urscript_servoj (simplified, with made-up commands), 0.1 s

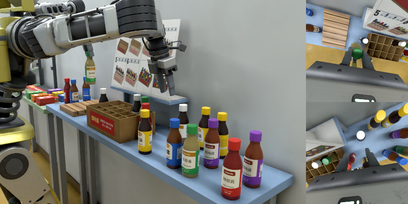R joints 115 67 -115 117 -95 76 -122, 436 -299 203, 26 -3 -97, -15 -99 -1, 50. L joints 125 52 -102 125 -77 86 -109, 377 176 308, 26 0 -97, -1 -100 0, 29. Torso joints 429. Base. Camera -213 -1031 390, 61 76 -23, 78 -62 0
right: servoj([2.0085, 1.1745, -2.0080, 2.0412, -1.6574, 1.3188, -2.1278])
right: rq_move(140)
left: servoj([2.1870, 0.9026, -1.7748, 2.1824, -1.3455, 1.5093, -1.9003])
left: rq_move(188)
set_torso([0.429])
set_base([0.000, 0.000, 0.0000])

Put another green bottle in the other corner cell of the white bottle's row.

right: servoj([2.0000, 1.1949, -2.0153, 1.8756, -1.6347, 1.3109, -2.2647])
left: servoj([2.1826, 0.7916, -1.7495, 2.1198, -1.3227, 1.5068, -1.8525])
left: rq_move(255)
set_base([0.000, 0.000, -0.0001])
